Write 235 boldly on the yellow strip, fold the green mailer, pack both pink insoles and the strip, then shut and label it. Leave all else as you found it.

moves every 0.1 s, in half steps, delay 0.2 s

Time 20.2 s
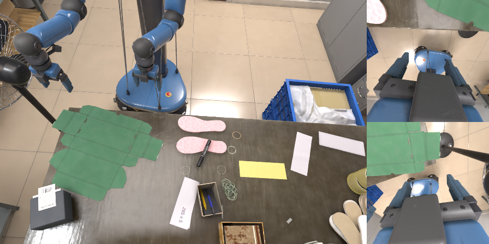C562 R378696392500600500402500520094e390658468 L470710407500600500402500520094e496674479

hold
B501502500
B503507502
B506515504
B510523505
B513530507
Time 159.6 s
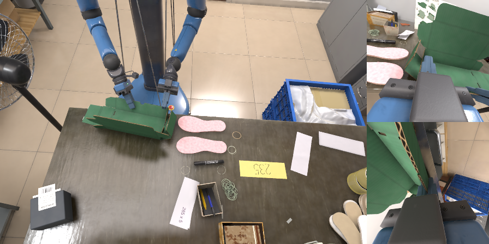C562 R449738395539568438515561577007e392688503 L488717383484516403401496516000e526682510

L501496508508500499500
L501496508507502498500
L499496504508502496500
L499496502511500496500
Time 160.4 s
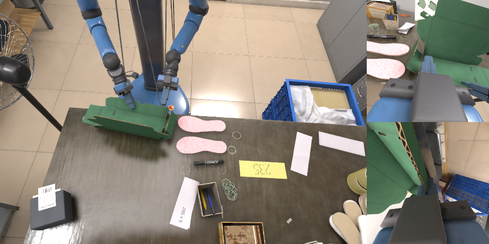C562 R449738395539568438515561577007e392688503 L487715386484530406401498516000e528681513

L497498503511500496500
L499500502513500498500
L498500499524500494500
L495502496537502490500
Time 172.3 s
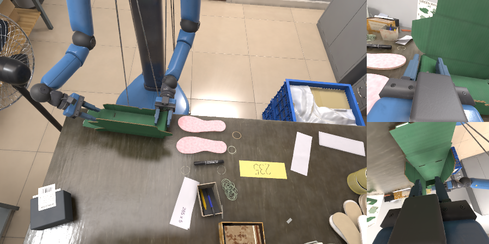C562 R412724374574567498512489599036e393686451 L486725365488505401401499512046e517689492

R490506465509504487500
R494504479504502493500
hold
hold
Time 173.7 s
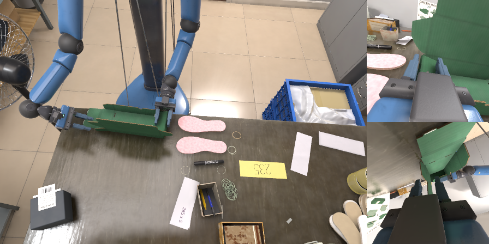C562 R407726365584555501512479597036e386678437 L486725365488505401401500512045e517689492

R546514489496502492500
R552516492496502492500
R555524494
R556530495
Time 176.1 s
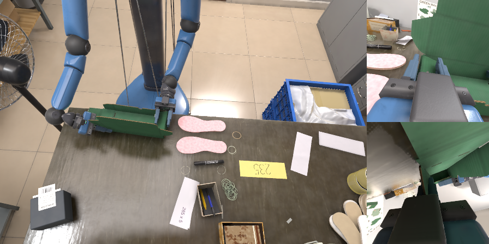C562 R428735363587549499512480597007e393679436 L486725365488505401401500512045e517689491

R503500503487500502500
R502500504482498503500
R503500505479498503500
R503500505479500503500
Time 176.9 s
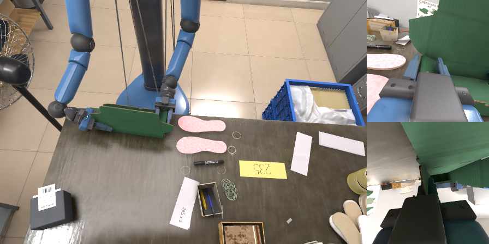C562 R428735365586550489512502599007e395684446 L486725365488505401401500512045e517689491

hold
hold
hold
L503514497501498496487
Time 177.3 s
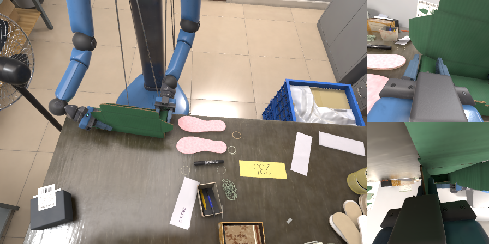C562 R428734365585550486513507599007e396685449 L486725365488505401401500512045e517689492

L504520498507498495500
L507524498512498495500
L507526498515498495500
L501526498511500493500
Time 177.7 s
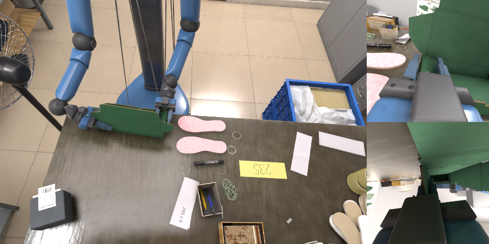C562 R428734365585550486512507599007e396685449 L486726365488509401401499512042e517689492

L500520500508498494500
L500518500507496495500
L500516500507496495500
L500518500508496496500
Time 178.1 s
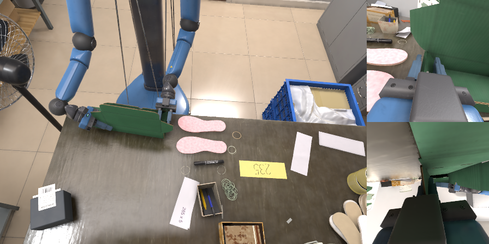C562 R428734365585550486512507599007e396685449 L487728364489519402401501512033e517689492

L500518500510498495500
L501516498510498495500
L501516498510498495500
L501514498508498496500
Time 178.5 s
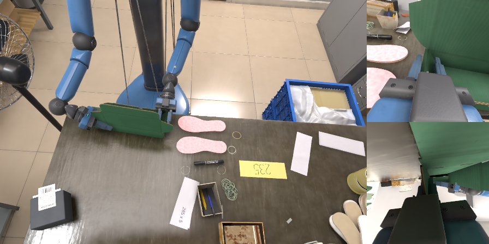C562 R428734366585550486512507599007e396685449 L487730365489526404401501511033e517689492

L501514498507500498500
L504514498507500498500
L504514498507498498500
L507514498507496498500
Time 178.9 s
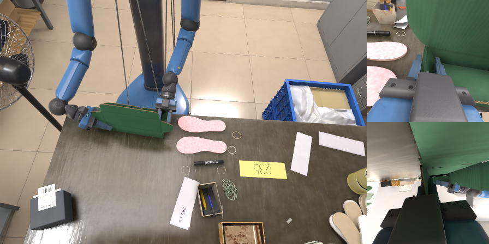C562 R428734365585550486512507599007e396685449 L487732365488533407401501514033e517689493

L508518496510498495500
L508520496512498495500
L507522498514498496500
L507520498511498496500
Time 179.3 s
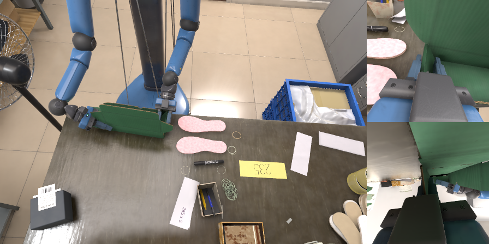C562 R428734365585550486512506599007e396685449 L486733365487541410401501514034e516689492

L505516497
hold
hold
L505512497498498499490
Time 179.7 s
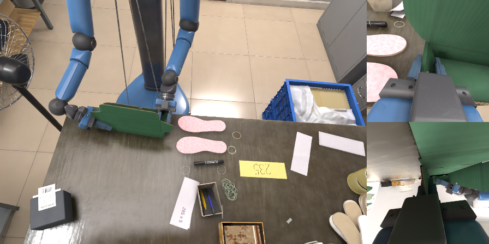C562 R428734366585550486512507599007e396685449 L487735366488547413401501514033e516689491

L507512495498498499490
L510510495500498497490
L514510493
L515510495497500497500
L514508496
L513510498
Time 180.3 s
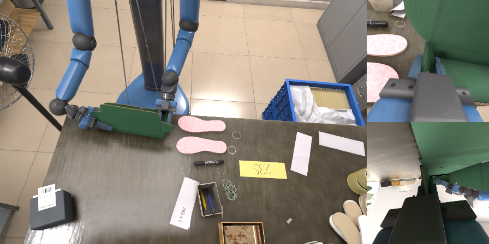C562 R429734365585550486512507599007e396685449 L487735365489548413401501513033e516689491

hold
L507510498497498497490
L507510498497498497490
L504510498497498497490
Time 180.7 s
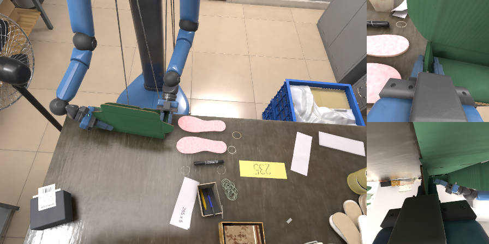C562 R429734365585550486512507599007e396685449 L489735365488548413401500514023e515689491

L504508498497498497491
L503508497497498497492
L503506497497498497493
L501506498497498497494
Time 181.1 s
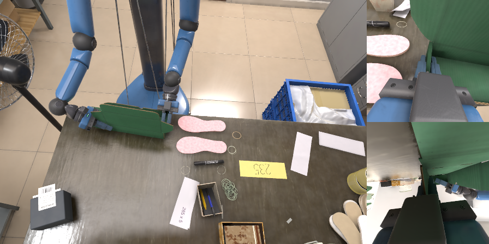C562 R428734365585550486512507599007e396685449 L489735365488548413401500514013e515689492

L501504498497498497494
L501504498497496497494
hold
hold
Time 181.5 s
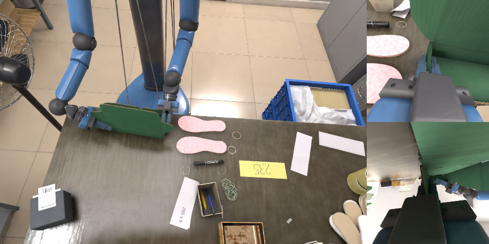C562 R428734365585550486512507599007e396685449 L489735365488548413401501515012e515689492

hold
R504504498497498500511
hold
hold
L501504496497498497500
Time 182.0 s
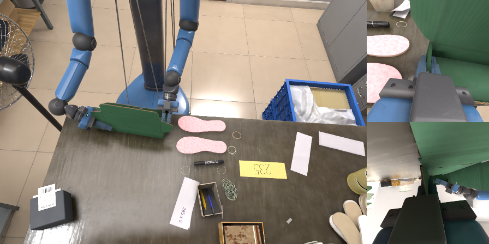C562 R428734365585550486512507599007e396685449 L489735365488548413401501514012e515689492

hold
hold
R493496502
R479488503
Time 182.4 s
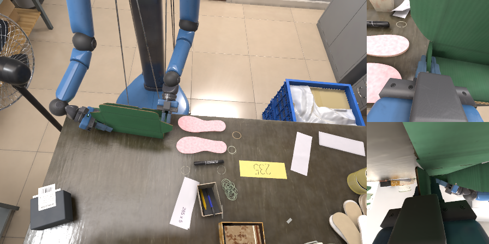C562 R429735365585550486511508599018e396685449 L489735365488548413401501514012e515689492

R465480504
R451474505
R441468508
R434462510
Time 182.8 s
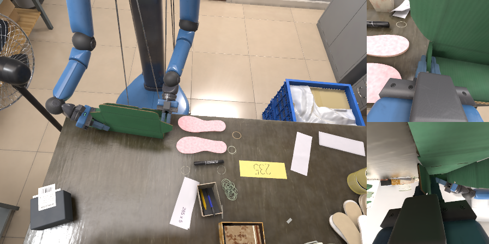C562 R424732366585550486511509599018e395685449 L489735365488548413401501514012e515689492

R447470507493496502500
R472490499483488504500
R488504492472478508500
R489510488460470513500
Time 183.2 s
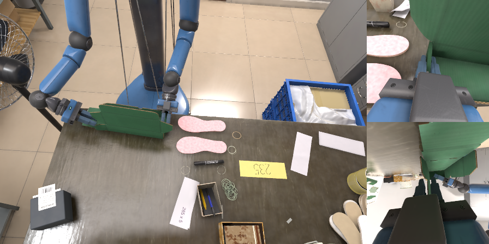C562 R411725368585550485511511599018e391685450 L489735365488548413401501514012e515689491

R488512490451464514500
R486512488449462514500
R485512487447462516500
R485512487447460516500 L504504498
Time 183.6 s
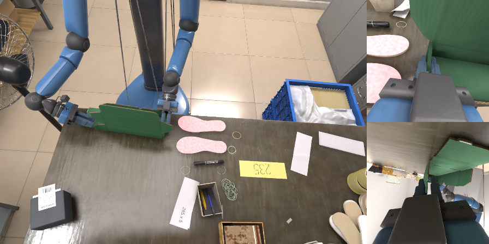C562 R409726366584553489488539591018e389683446 L489735365488548413401501514012e515689491

R485512487447460516500
R486512486447462516500
R486512486447462516500
R485512487447460516500
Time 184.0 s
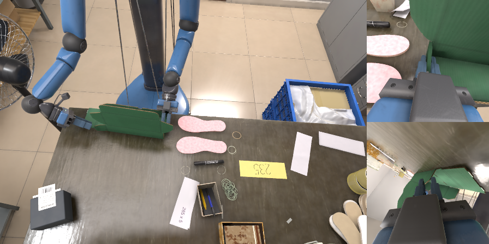C562 R405729364580559491458567561018e388681442 L489735365489548413401501513012e515689491

R500518484452470517500
R525530480457490513500
R541536482465504510500
R540530487479510506500
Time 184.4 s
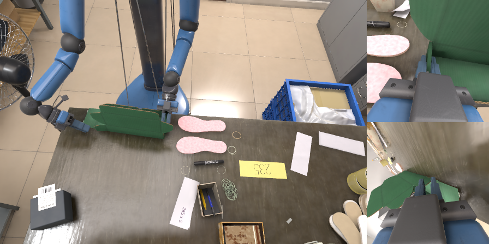C562 R403732360576564488438577518018e388681441 L489735365489548413401501513012e515689491

R529518491490510502500
R512508495
hold
hold
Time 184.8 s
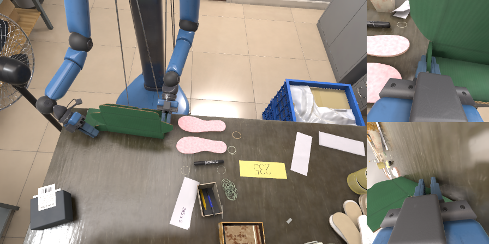C562 R411738357572564473435576507018e393684447 L489735365489547413401501513012e515689491

hold
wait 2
R502500501
hold
hold
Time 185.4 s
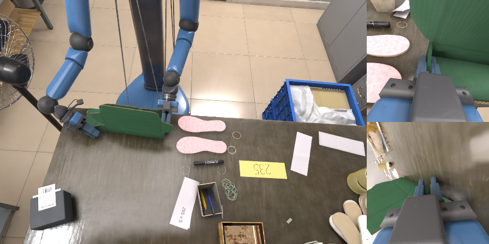C562 R411738357572564472435576508018e393685448 L489735365489548413401501513012e515689491

hold
R502500504504492498482
R505500512510484498500
R509500526511484499500
R515502541510486501500
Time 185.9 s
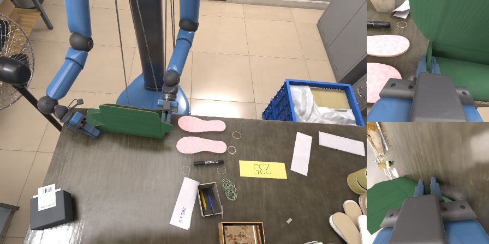C562 R411738358573564475435576507018e393684447 L489735365489548413401501513012e515689491

R514502551500500500500
R511500549487516502500
R516500543482522506500
R526496535481522510500
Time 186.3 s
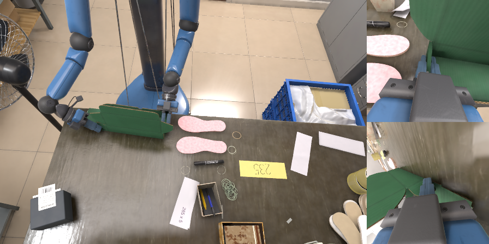C562 R414739366574565483435576506000e394686450 L489735365488548413401501514012e515689491

R533494523483518517500
R538492514486514522500
R542492507494510526500
R540494500498506527500
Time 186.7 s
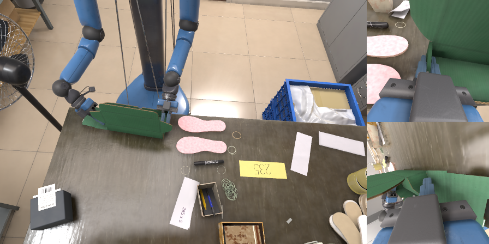C562 R419738373564567463430571507000e401691472 L488735365487547413401501515012e515689492

R535496493496504523500
R528498489493504518500
R516498493495504509500
hold
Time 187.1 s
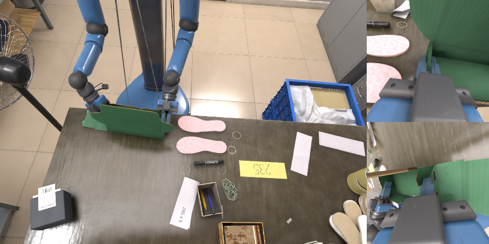C562 R427736374548577457418556508000e403691479 L489735365489548413401501513012e515689491

hold
hold
R483502504503496490500
R466504513508492478500
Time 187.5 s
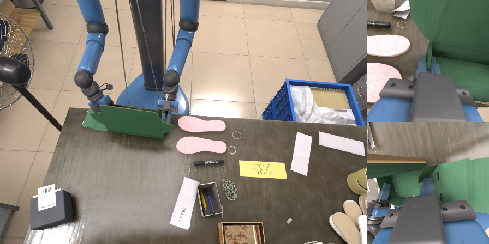C562 R429736373544578454416553509000e403691479 L489735365489548413401501513012e515689491

R447506531512488473500
R435506552515486476500
R432506568513488485500
R437504577508492494500
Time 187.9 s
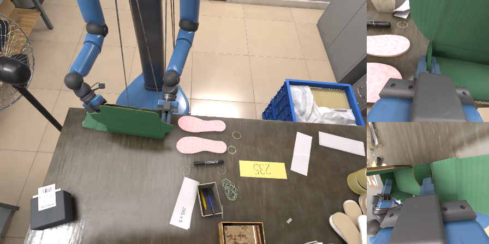C562 R422737377556573461423563508000e403691478 L489735365489548413401501513012e515689491

R466504586504496498500
R503504586
R536506547497502500500
R555508497493506502500
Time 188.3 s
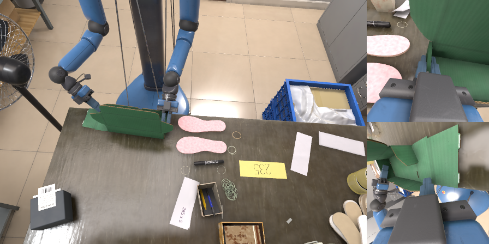C562 R410738393564571469427568507000e405691484 L489735365489548413401501513012e515689491

R539506460
R514502441
R511496441509494508500
R520490454517488517500
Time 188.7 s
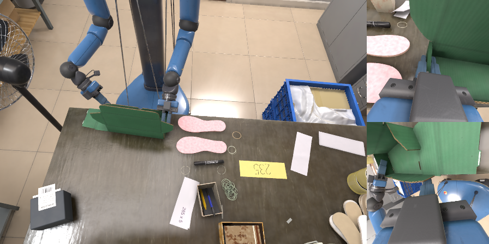C562 R418739396562570466427568507000e407690491 L489735365489547413401501513012e515689491

R526486470522486524500
R526488482525486524500
R529492488528482516500
R536494491532480506500
